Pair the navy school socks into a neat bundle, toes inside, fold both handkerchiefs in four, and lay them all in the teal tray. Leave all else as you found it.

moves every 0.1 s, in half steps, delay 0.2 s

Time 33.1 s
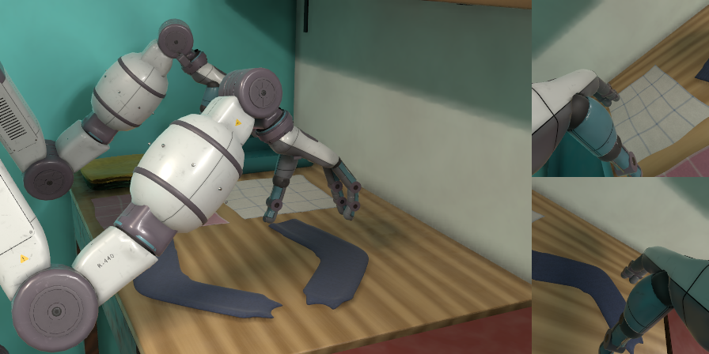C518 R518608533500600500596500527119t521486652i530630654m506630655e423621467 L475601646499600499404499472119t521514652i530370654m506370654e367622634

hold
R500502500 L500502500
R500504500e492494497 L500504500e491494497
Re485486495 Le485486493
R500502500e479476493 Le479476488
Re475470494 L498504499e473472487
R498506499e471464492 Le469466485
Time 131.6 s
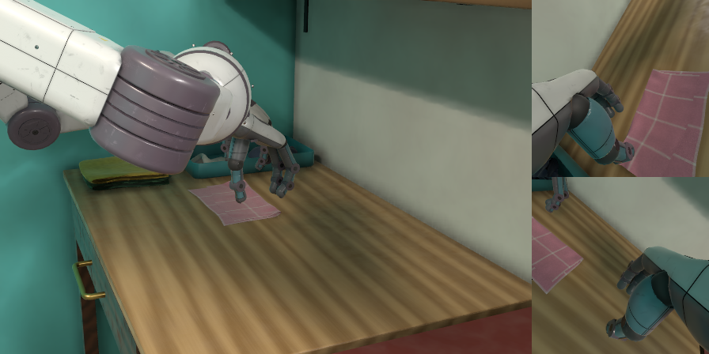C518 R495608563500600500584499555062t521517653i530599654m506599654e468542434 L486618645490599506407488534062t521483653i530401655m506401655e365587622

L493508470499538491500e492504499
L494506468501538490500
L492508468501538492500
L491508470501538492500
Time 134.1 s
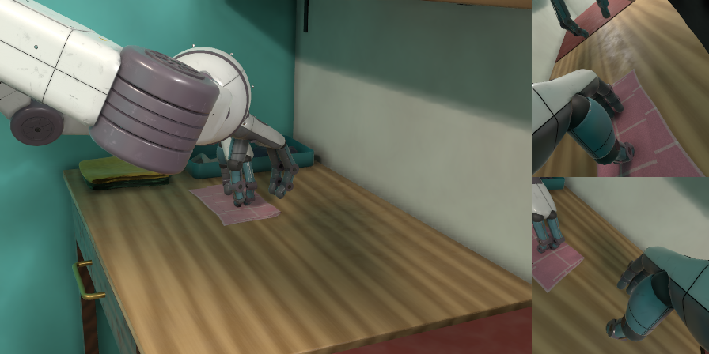C518 R495608563500600500584500555062t521517653i530599654m506599654e468542433 L480635629500600500459500591062t521483653i530401654m506401654e368585624

L501508498t500495500i500503500m500503500
L501508496t500494500i500505500m500505500
L502506494
Lt500496500i500505500m500505500
L501506498t500496500i500505500m500505500
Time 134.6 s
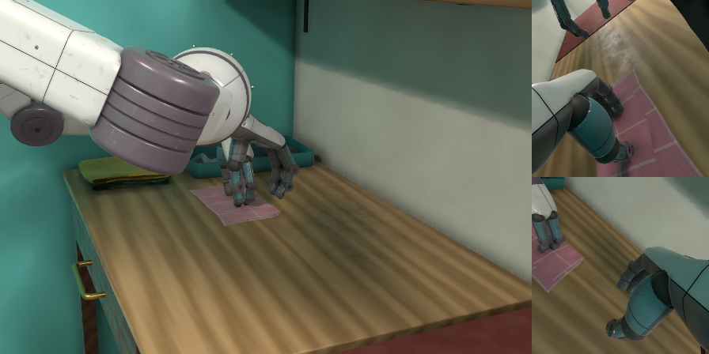C518 R495608563500600500584500555062t521517653i530599654m506599654e468542433 L480635629500600499459501591058t521481653i530403654m506403654e368586624

L501506498m500505500
Lt500496500i500505500m500505500
L501506498t500496500m500505500
Lt500496500i500505500m500505500
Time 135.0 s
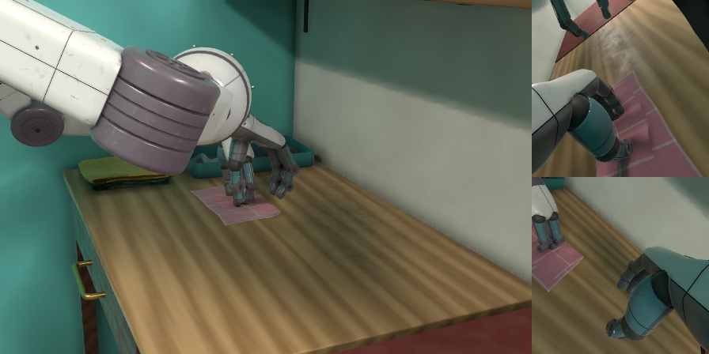C518 R495608563500600500584500555062t521517653i530599654m506599654e468542433 L480635628500600500459500591049t521477653i530407654m506409654e368586624

L501506498t500496500i500504500m500505500
L501506498t500496500i500504500m500505500
Lt500496500i500504500m500505500
L501506498t500496500i500504500m500505500
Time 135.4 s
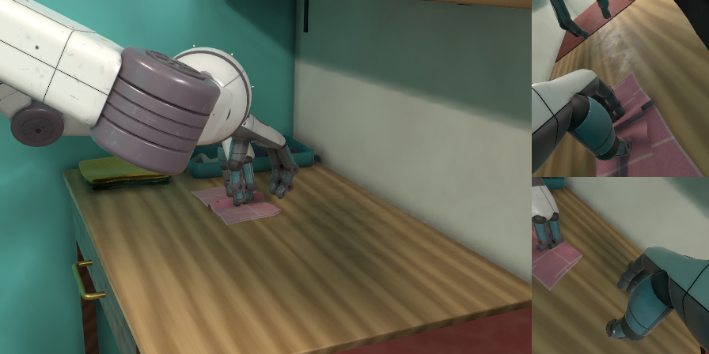C518 R495608563500600500584500555062t521517653i530599654m506599654e468542433 L480635628500600500459500591039t521473653i529412654m506416654e368586624

L501506498t500495500i500504500m500505500
L501506498t500495500i500504500m500505500
L501506498t500495500i500504500m500505500
Lt500495500i500504500m500505500
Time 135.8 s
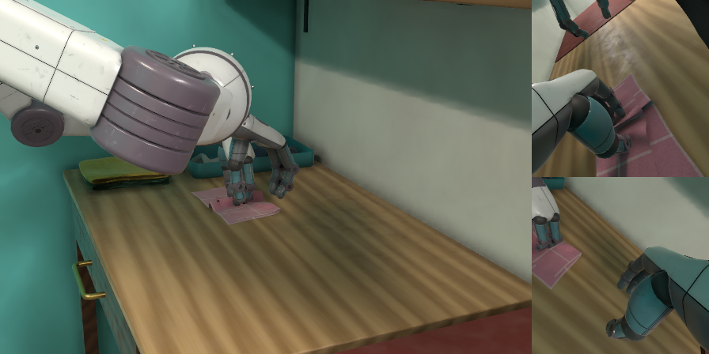C518 R495608563500600500584500555062t521517653i530599654m506599654e468542433 L481635627500600500459500591029t521469653i529416654m506423655e368586624

L501506496t500495500i500505500m500505500
Lt500494500i501505500m500505500
L501504496t500494500i501505500m500506500
Lt500493500i500505500m500506500
